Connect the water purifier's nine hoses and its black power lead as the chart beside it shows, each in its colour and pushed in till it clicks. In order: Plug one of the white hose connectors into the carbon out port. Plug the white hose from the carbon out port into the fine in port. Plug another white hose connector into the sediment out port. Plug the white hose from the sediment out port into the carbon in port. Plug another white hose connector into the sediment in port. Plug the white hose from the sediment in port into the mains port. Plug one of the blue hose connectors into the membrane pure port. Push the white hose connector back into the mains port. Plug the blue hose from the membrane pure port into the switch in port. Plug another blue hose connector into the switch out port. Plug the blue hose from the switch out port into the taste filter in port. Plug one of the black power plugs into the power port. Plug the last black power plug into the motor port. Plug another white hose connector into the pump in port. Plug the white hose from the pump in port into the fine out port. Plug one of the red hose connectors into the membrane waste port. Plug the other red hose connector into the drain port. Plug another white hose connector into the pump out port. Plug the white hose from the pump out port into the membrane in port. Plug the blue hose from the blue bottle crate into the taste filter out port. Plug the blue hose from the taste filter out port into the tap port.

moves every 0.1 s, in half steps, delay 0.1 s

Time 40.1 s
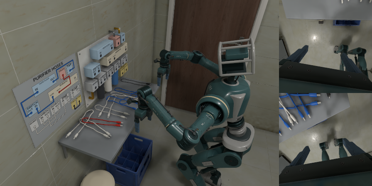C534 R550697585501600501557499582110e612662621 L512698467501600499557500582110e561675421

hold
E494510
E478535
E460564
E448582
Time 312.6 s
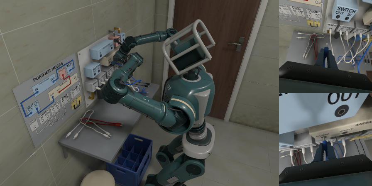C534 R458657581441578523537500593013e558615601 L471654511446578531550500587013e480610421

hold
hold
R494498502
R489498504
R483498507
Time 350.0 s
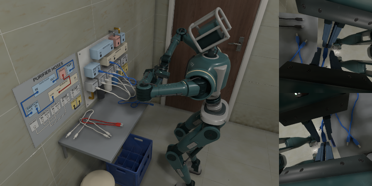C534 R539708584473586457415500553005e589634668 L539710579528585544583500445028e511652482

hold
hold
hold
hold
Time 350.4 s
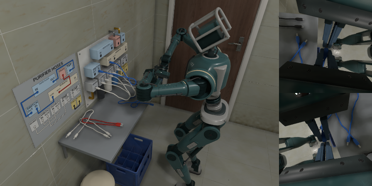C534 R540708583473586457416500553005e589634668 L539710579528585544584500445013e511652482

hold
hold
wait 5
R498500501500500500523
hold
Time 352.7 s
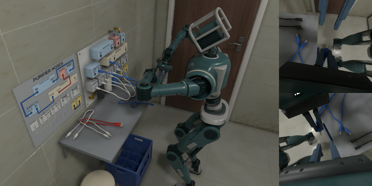C534 R545698597471590468425500566028e603627673 L539710579529585544583500445013e511652482

R493498535512532486500
R492500532512534486500
R492500532512534486500e485476480
R492500532511534485500
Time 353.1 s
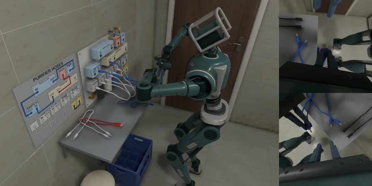C534 R543697605475595482444501583028e601622670 L539710579529585544583500445013e511652482

R492500532511534485500
R494500531509534485500
R493500529506534484500 L498500510500498500500
R495498528506534482500 L493502525502492499500
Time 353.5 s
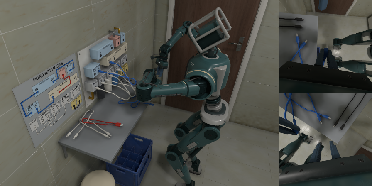C534 R542697611482598493463500593028e599620668 L539710579529585544583500445013e511652482

R495500528506534482500 L489504541502488499500
R495500528504532483500 L488506553502484499500
R495500528502532484500e489492489 L487504562504480498500e493496551
R497498528501534482500 L485502567506478498500
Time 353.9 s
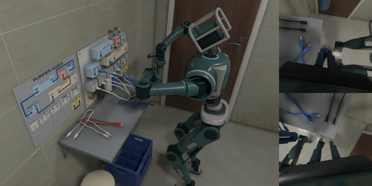C534 R540697618495600499491500600028e596619665 L537711589525585547588500453013e510652491

R496498526501534482500 L483494566506478498500
R496498526499534483500 L480488565504476498500
R496498526499534483500 L479478563504474500500
R495498524497534484500 L479470559506474499500
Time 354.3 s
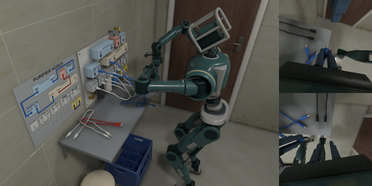C534 R539697624508600498516500599028e593620664 L533710603517583553595500469013e509651502

R494498522495534483500 L477462549506474499500
R492498523495534483500 L476456541506472499500e504474529
R493500525493532483500 L476450534506472499500e504466520
R494498522494532485500e497524508 L475444528506474499500e504464515
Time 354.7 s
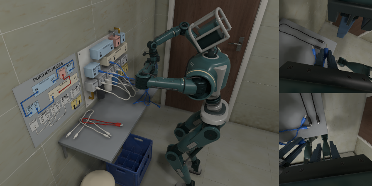C534 R538696629520598491541500591028e591622665 L528701613506580559599501489013e510646508

R494498522492534486500e498532512 L475442522504474500500
R492496521492534486500 L473438518504472500500
R492498521490534487500 L474440515506474499500
R492498521488534488500 L475444513506476499500
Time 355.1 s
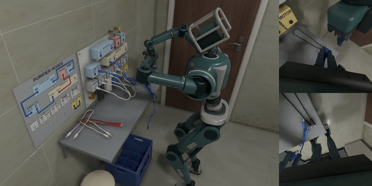C534 R536696634527594479562500578028e591627667 L522689618494578562600500510013e511639510

R492498521488534488500e502532514 L481452511504480500500
R490496522488534488500e504532514 L486464508503486501500
R490498522486534488500 L490476507503490501500
R489498520485532491500 L493488503500494500500
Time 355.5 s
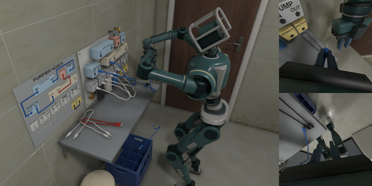C534 R534696638528589465578500562028e591632669 L518680620486576563598500522013e512635511

R489498520485532491500 L496494502
R487496521485534491500
R487496521484534494500e513530514 L500498500
R487496521485534496500
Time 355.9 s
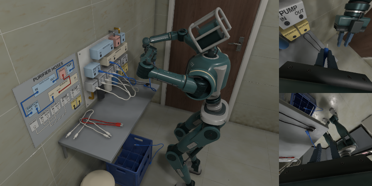C534 R531695643523582447592499538028e593638671 L517679620484576563597500524013e512634512

R485498522483534496500
R485498522483534496500
R485496522483532496500e521528513
R486496519484530498500e519530514
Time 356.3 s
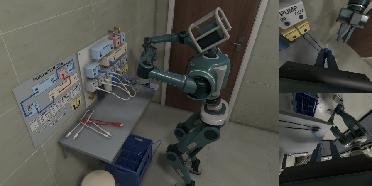C534 R528694648510574433599500514028e597644674 L517678620484576563597500524013e513634512

R489498515488524498500
R491500510492516501500
R494498507494510501500
R498500505497506499500e508514503
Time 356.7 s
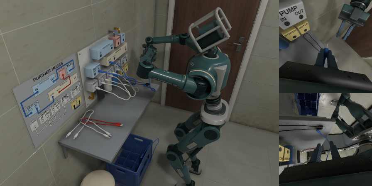C534 R526693651500568427600500499028e599646676 L517679620484576563597500524013e512634512

R499500503500504500500e506514504
L500500500
hold
hold
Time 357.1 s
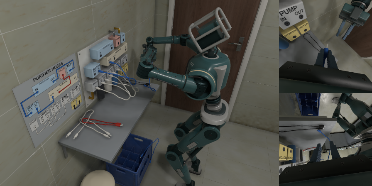C534 R526693651497567426600500496028e600648676 L517679620484576563597500524013e512634512

hold
hold
hold
L497492499502494499500
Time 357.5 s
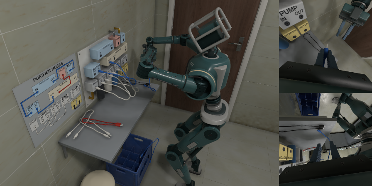C534 R526693651497567426600500496028e600648676 L517679620484576563597500524013e512634512

L494484501503488501500
L492474501503482501500
L489470500503478501500
L487464499503474501500e512466508
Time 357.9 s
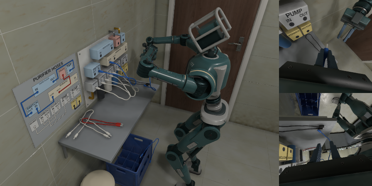C534 R526693651497567426600500496028e600648676 L516676620479575562595500532013e513632512

L484460498503472501500
L482458499505470502500
L482458499505468502500
L481456497503468503500
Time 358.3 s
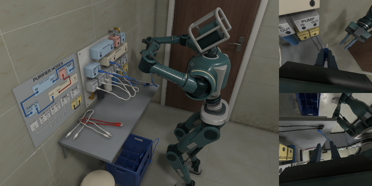C534 R526693651497567426600500496028e600648676 L512666620464573558585500553013e516624515

L481456495503468503500
L480456493503468503500
L476456491503466503500
L473454488503466503500e522466515
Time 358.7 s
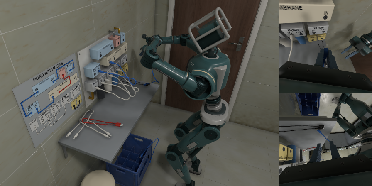C534 R526693651497567426600500496028e600648676 L508657619449570549569500572013e520618519

L470450485503468503500e522466510
L474440485502474504500
L482430488501480502500
L490428491501486502500
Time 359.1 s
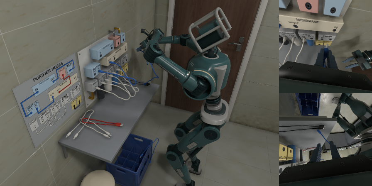C534 R526693651497567426600500496028e600648676 L502645616438568538552500585013e525611521

L493432494501490502500
L497438497501492502500
L499442498500494500500e524474509
L499444498500496500500
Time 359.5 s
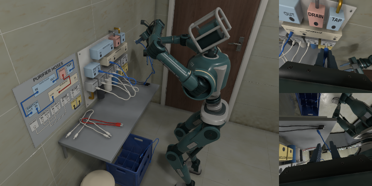C534 R526693651497567426600500496028e600648676 L501631615434568533546500589013e529606523

L499446498501496502500
L500448500501496502500
L500448500500496500500
L499446498500494500500
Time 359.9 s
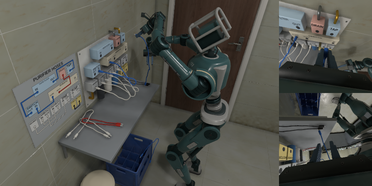C534 R526693651497567426600500496028e600648676 L500619615433567532543500590013e533603526

R497500499 L499446498
R486500488 L502448499501496502500
R476500480 L500450500501496502500
R475500476 L499458498500496500500
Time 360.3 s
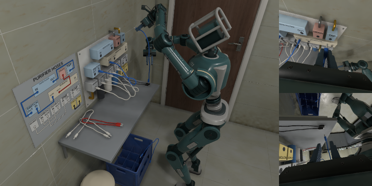C534 R525693651497567426600500496028e599648676 L500609615432567530540500592013e537600529

R476500480e479514492 L499466498500496500500
R483500486 L500478500
R491502493 L500488500
hold
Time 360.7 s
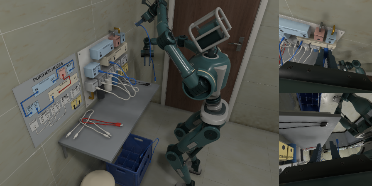C534 R520693646497567426600499496028e595650674 L500602615431567528538500593013e541598532

R499500498 L500498500
hold
hold
hold
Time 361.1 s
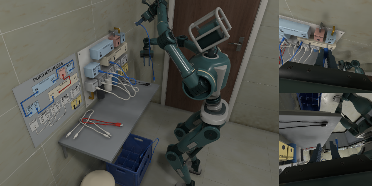C534 R520693646497567426600500496028e595650674 L500601615431567528538500593013e542598532

hold
hold
hold
hold
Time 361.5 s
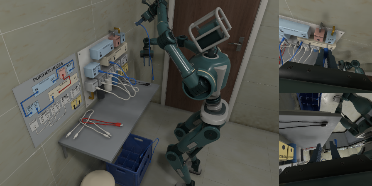C534 R520693646497567426600500496028e595650674 L500601615431567528538500593013e542598532

hold
hold
hold
hold
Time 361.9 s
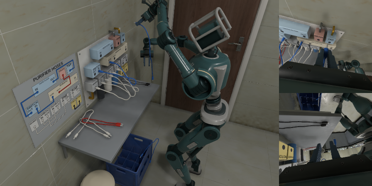C534 R520693646497567426600500496028e595650674 L500601615431567528538500593013e542598532

hold
hold
hold
hold
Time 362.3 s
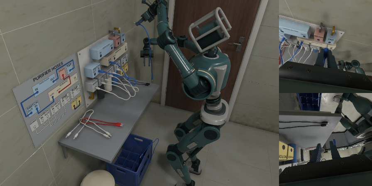C534 R520693646497567426600500496028e595650674 L500601615431567528538500593013e542598532

hold
hold
hold
hold
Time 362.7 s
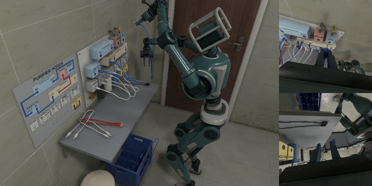C534 R520693646497567426600500496028e595650674 L500601615431567528538500593013e542598532

hold
hold
hold
hold
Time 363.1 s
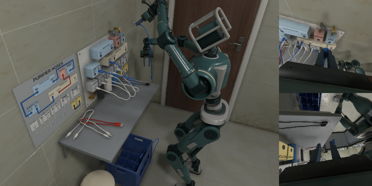C534 R520693646497567426600500496028e595650674 L500601615431567528538500593013e542598532

hold
hold
hold
hold
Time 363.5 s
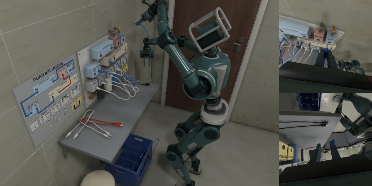C534 R520693646497567426600500496028e595650674 L500601615431567528538500593013e542598532

hold
hold
R509504490503500501500
R520510476504502500500
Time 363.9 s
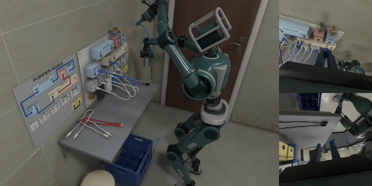C534 R520693646497567426600500496028e596650674 L500601615431567528538500593013e542598532

R531514465507502501500
R537516458509502501500
R536516452511502500500
R530516448508502499500
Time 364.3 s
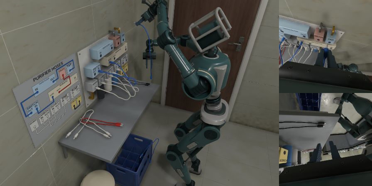C534 R525696639496571429600501495028e602650677 L500601615431567528538500593013e542598532

R518512455506500499500
R506508467
R499504478e495496498
R499504487e495494498
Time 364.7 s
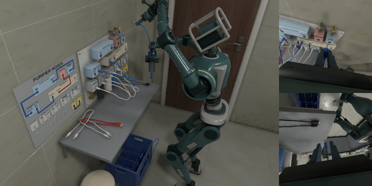C534 R530699630496574433600501494028e605649678 L500601615431567528538500593013e542598532

hold
hold
hold
R495506478
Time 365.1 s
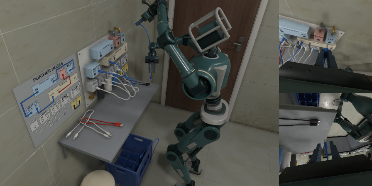C534 R529699628496574433600501494028e605649678 L500601615431567528538500593013e542598532

R491514458499502503500
R490514452
R493510459
R494506472
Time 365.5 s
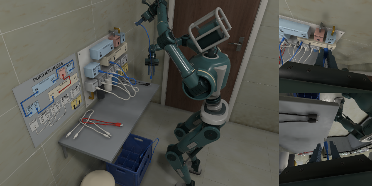C534 R528702619494573432600502493028e602650677 L500601615431567528538500593013e542598532

R497504484
hold
hold
hold
R499502492
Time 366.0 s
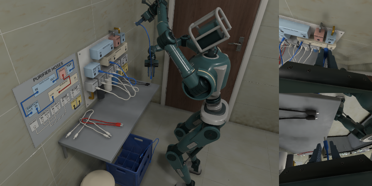C534 R527702617494573432600502493028e601650677 L500601615431567528538500593013e542598532

R498502481
R499502478
R499502483498498501500
hold
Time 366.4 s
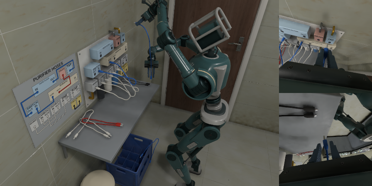C534 R527703613495573432600502494028e599650676 L500601615431567528538500593013e542598532

hold
hold
R500500500500500500472
hold
hold
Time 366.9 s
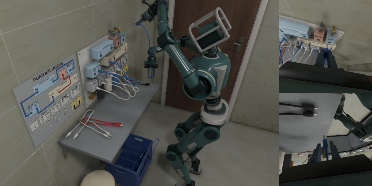C534 R527703613495573432600502494020e599651676 L500601615431567528538500593013e542598532

hold
hold
hold
hold
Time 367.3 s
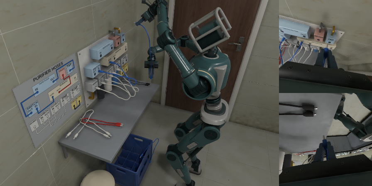C534 R527703613495573432600502494013e599651676 L500601615431567528538500593013e542598532

hold
hold
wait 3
R503490501504496500500 L504512485498500496500e494496481
R504480500510490498500 L508528468496500491500
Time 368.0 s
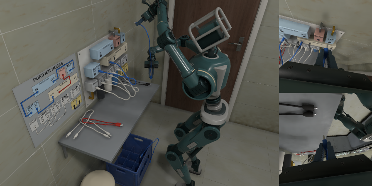C534 R527703613495573432600502494013e599650676 L500601614431567528538500593013e541598531

R504468500514484498500e483468490 L513542449496500486500
R507460501517478499500e479462487 L515554439495500483500
R510452502520474502500e480454484 L519562429491500480500
R510448502523472503500 L523568421490500476500
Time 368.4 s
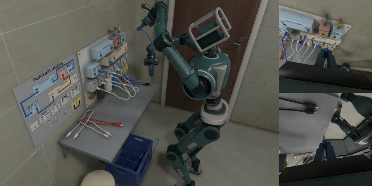C534 R529695613504580440600501508013e595642673 L503611603438574526538500593013e533599518

R510444502523472503500 L523572416490500476500
R508442503523472503500 L523572416490500476500
R508444503524472505500 L524572418490500476500e470526430
R508444503523470508500 L524572418490500476500e475528430
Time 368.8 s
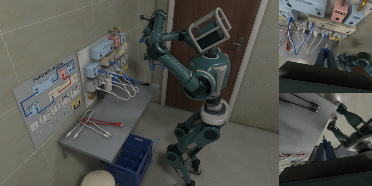C534 R531683613512590457596501529013e591633669 L509626585451585520538499593013e525605502

R508444503521470508500 L523572416490500476500e476534430
R506444504521472508500 L524570418490500476500
R503444503521472508500 L522564425491500478500
R503444503520472511500 L519556433491500480500
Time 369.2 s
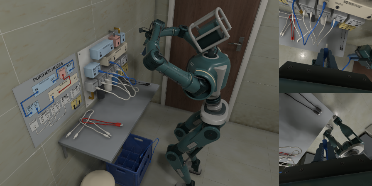C534 R532671614513596475587501549013e590624664 L514641568466593514538499593013e521613487

R505442502519472514500 L516544445493500483500
R505442502519470514500 L511532460495500489500
R503442501519470514500e507460480 L507518480
R501444502517472514500 L501506493
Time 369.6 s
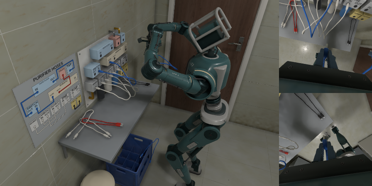C534 R533659614506599492575501567013e590616661 L517650557476596511538499593013e520618480

R503442501516472517500 L500500500497500499500
R503442501516472517500
R500442500514472518500
R500444500512472519500
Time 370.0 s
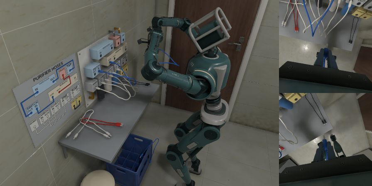C534 R534646615494600504559500581013e593610658 L517650557476597509538500593013e520618480

R502448499510474518500
R502452499509476516500
R499462498507482512500e517482495
R499474498507486510500
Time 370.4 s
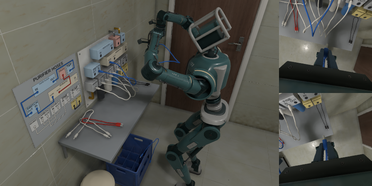C534 R534635614480597509543500590013e597606657 L517650557476597510538500593013e520618480

R499486498
R500494500
hold
hold
